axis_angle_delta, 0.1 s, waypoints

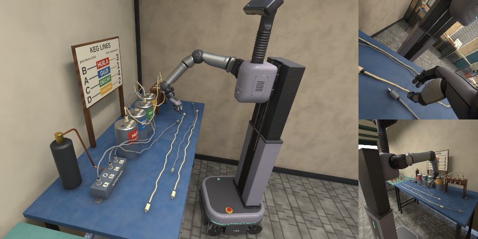R 438 -235 99, -4 -8 -100, -80 61 -1, 19, tips 12 24 105, 20 55 105, 6 55 105, -8 34 55. Base. Camera 557 1019 726, -9 -87 -48, -100 8 5

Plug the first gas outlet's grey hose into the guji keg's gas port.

position: 0.2 -0.1 -2.4; rotation: -0.85 -0.30 0.44 0.2; thumb: 0.0 0.0 0.0; index: -0.1 0.0 0.0; middle: 0.0 0.0 0.0; ring: 0.0 0.0 -0.1
base: 0.0 0.1 0.1
